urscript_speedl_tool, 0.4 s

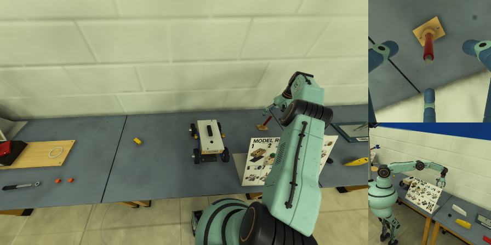R 593 613 566, 0 100 0, -56 0 83, 94, tips 0 -53 147, 48 28 147, -48 28 147. Base. Camera 767, 0 78 62, 100 0 0

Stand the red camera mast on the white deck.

speedl(in_tool([0.003, -0.004, 0.067, 0.00, 0.00, 0.00]), a=5)
rq_move(132)
set_thumb([0.000, 0.014, 0.000])
set_index([-0.033, -0.020, 0.000])
set_middle([0.032, -0.018, 0.000])
set_base([0.000, 0.000, 0.000])
